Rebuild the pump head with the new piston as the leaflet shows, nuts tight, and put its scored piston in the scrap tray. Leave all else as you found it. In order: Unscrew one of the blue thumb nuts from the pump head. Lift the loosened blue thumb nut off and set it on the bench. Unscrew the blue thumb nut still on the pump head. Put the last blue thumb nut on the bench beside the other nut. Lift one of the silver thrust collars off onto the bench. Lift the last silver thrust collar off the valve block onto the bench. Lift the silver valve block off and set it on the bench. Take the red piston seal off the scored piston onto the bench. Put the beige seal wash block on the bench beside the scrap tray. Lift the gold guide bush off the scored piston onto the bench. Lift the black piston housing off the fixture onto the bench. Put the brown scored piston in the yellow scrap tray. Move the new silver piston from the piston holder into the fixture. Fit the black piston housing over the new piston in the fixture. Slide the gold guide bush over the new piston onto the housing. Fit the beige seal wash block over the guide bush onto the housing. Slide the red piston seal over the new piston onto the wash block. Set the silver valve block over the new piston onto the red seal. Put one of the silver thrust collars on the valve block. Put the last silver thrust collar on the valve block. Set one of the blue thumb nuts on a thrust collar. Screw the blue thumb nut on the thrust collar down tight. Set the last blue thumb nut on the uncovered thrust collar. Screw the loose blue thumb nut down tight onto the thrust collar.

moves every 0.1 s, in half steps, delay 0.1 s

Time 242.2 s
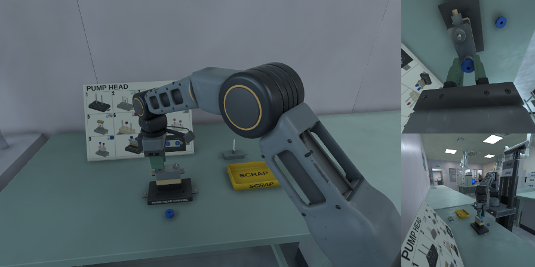C529 R467604390500600500524500403024e523529331

R498498500500392500500
R498498500502392502500
R498498500502392502500
R498498500502392500500
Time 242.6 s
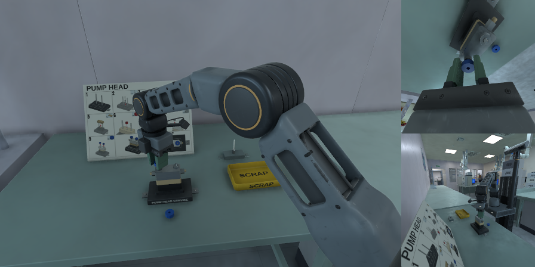C529 R467604390500600500587500450024e523529331

R498498498502392500500
R498500498500392500500
R498498498500392500500
R498498498500400500500
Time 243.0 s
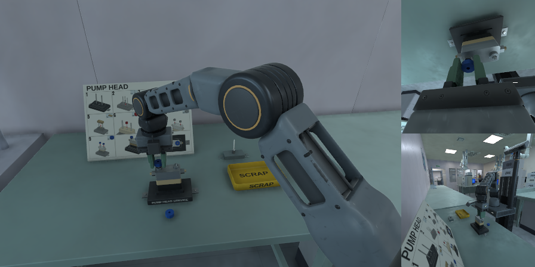C529 R467604390501600500596500528024e523529331

R498500498500436502500
hold
R500500498500496500500
hold
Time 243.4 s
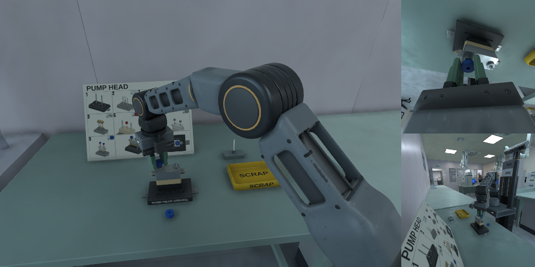C529 R467604390500600500584500554024e523529331

hold
R500500498500502500510
R500500498500502500506
hold
hold
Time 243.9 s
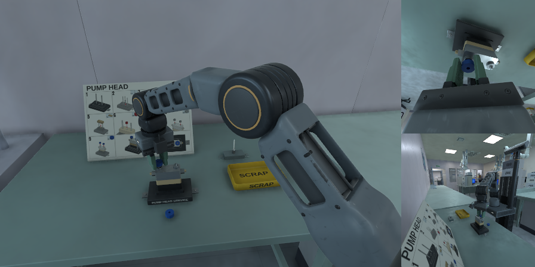C529 R467604390500600500584500554034e523529331

R500500500
hold
R500500500500508500500
R500500500500544500500
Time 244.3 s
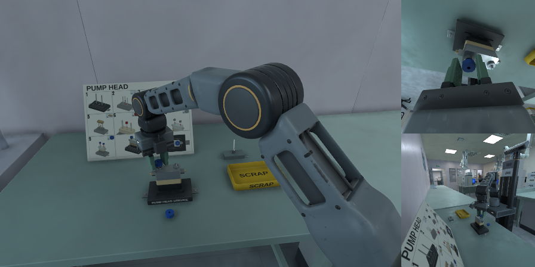C529 R467604390500600500585500553030e523529331

R500500500500584502500
R500500500500604502500
R502498500500608500500
R502500500498608500500
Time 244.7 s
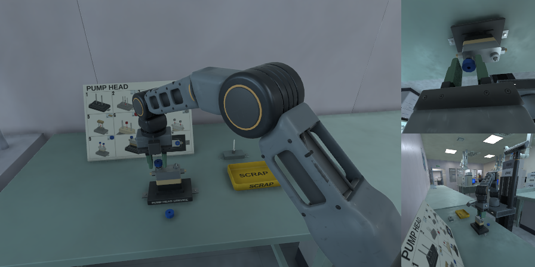C529 R467604390500600500600500494030e523529331

R500500500498608500500
R500500500500608500500
R500500500500608500500
R500500500500608500500
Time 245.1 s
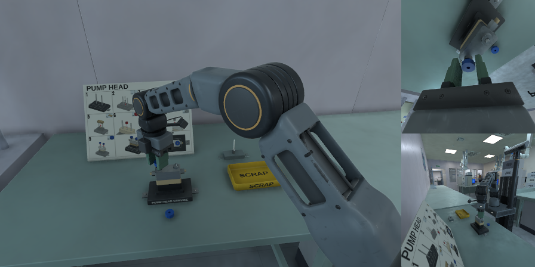C529 R467604390500600500565500424030e523529331

R500500500498608500500
R500500500498608500500
R500500500500608500500
R500500500500608500500
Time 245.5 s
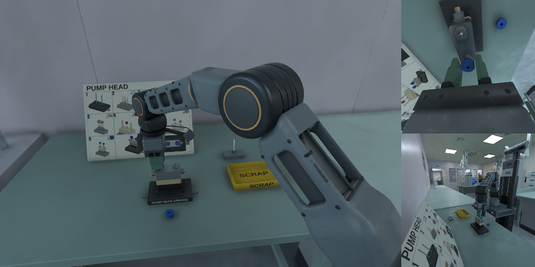C529 R467604390500600500490500401030e523529331

R500498500500608502500
R500500500500608502500
R500500500500608500500
R500500500498608500500
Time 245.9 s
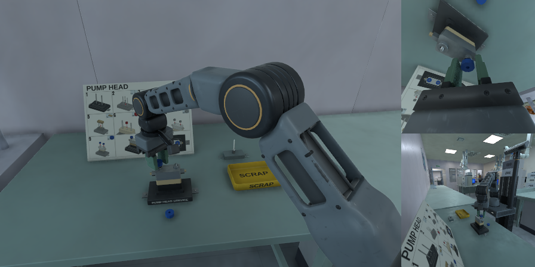C529 R467604390500600500421500439030e523529331

R500500500498608500500
R502500500500608500500
R500500500500606500500
R500498500500606502500
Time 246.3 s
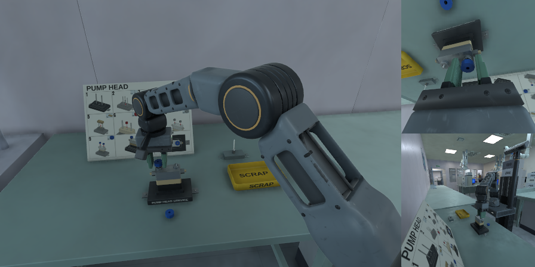C529 R467604390500600500401500515030e523529331

R500500500500608502500
R500500500500610500500
R500500500498608500500
R500500500498608500500
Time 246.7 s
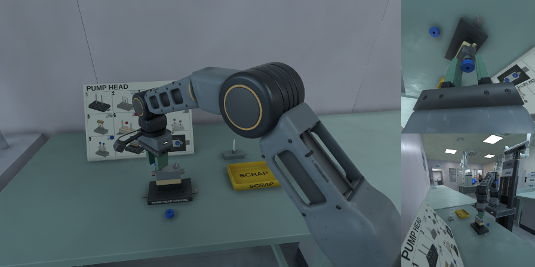C529 R467604390500600500442500582030e523529331

R502500500500608500500
R500500500500608500500
R500498500500600500500
R500500500500562500500
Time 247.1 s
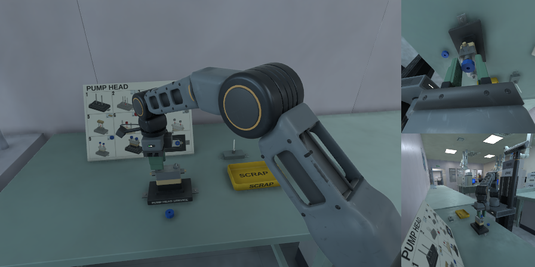C529 R467604390500600500518500598030e523529331

R500500500500524500500
hold
R500500500500498500470
hold
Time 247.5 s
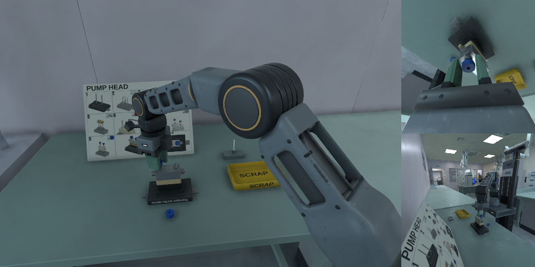C529 R467604390500600500537500593030e523529331

hold
hold
hold
hold
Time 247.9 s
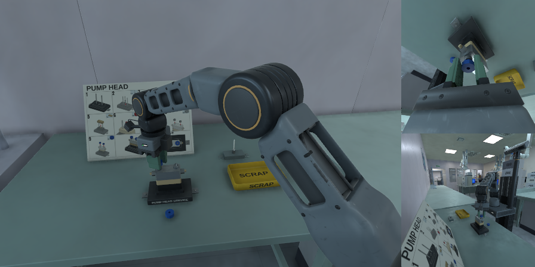C529 R467604390500600500536500593024e523529331

R500498500500494500500
R500498500500454500500
R500498500500412500500
R500498500500394500500
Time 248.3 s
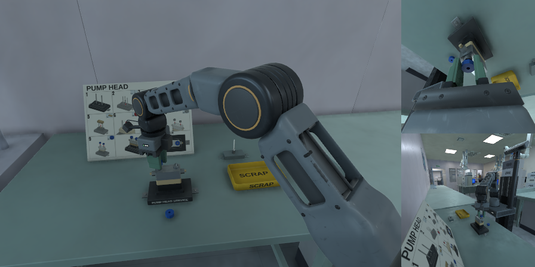C529 R467604390500600500513500599024e523529331

R500498500500390500500
R500498500502388500500
R500498500502388500500
R500498500500390500500
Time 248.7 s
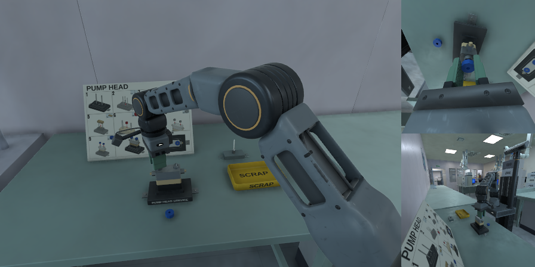C529 R467604390500600500436500577024e523529331

R500496502502390500500
R500496502502388500500
R500496502502388500500
R500496502502388500500
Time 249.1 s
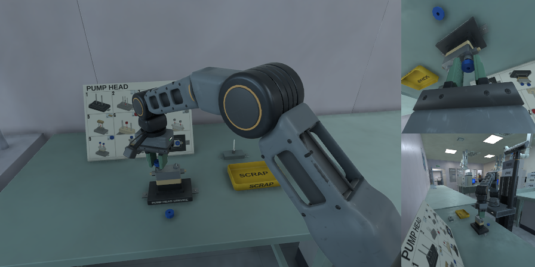C529 R467604390500600500400500505024e523529331

R498496502502390500500
R498496502502388500500
R498496502502388502500
R498496502502390502500
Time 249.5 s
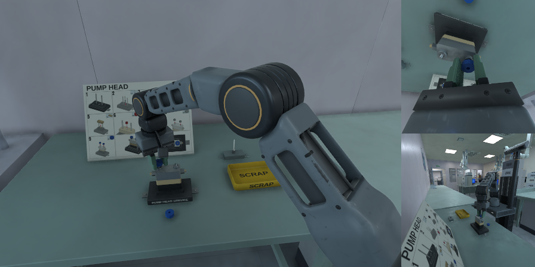C529 R467604390500600500437500422024e523529331

R498494502502390500500
R498494502502388500500
R498494500500388502500
R498494500500390500500
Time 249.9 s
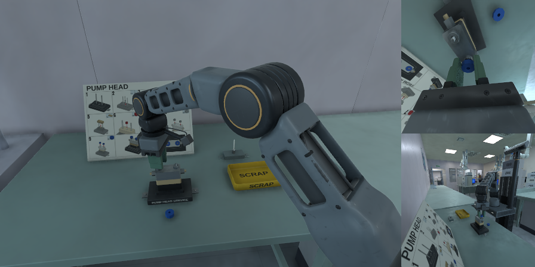C529 R467604390501600500504500400024e523529331

R498494500502396500500
R498494500502434502500
R498494500500476502500
hold
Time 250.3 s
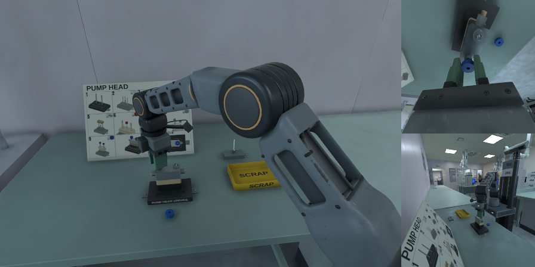C529 R467604390500600500560500420024e523529331

hold
R498494500500462500500
R498494500502422500500
R498494500502408502500
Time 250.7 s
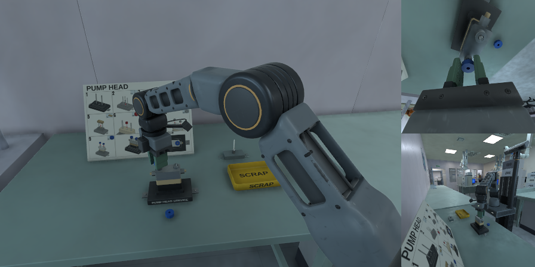C529 R467604390501600500575499434024e523529331

R498494498500406500500
R498494498502406500500
R498494498502406502500
R498494498500406500500
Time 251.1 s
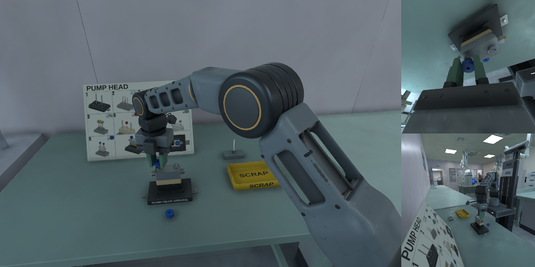C529 R467603390500600500600500498024e523529331

R500500500500412500500
R502502500500444500500
R502500500
hold
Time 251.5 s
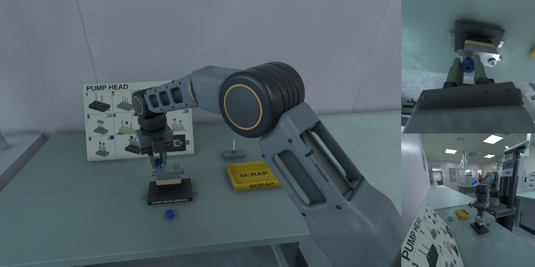C529 R467603390500600500588500547024e523529331

R500500500500500500500
hold
hold
R500496500
R502492500500508500500
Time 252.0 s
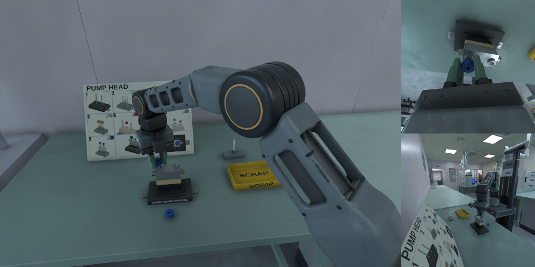C529 R467603390500600500588500547024e523529331

R504490497500544500500
R511492491500582500500
R516494486498600500500
R518496482498604500500
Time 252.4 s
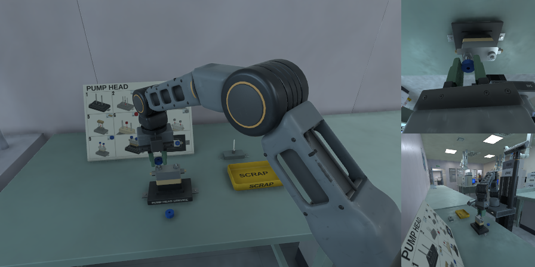C529 R468601389500600500600500507024e525526329

R523500481500604500500
R525502479500604500500
R525502479498604500500
R525504479498604500500
